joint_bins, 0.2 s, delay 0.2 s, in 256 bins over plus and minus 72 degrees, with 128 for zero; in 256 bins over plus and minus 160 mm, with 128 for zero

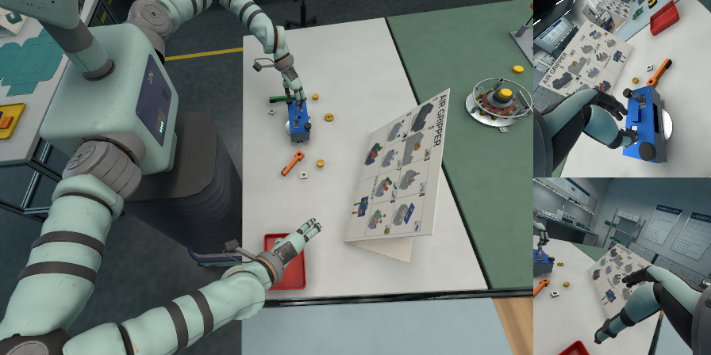R joints 109 105 -142 123 -138 -17 -107, 387 -307 1086, 14 50 -85, 88 32 34, 81, tips 13 -10 103, 18 89 104, 3 90 105. L joints 50 71 -63 117 83 -49 19, 419 193 992, 0 1 -100, -62 79 1, 31, tips 13 -18 104, 18 -62 105, 3 -61 105. Torso joints 359. Base. Camera 386 -480 1714, -9 46 -88, 99 -3 -12

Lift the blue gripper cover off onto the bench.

128 128 128 128 128 128 128 255 128 128 128 128 128 128 128 128 128 128 117 129 131 119 94 179 99 128 128 128 128 128 128 128 128 128 128 128 128 128
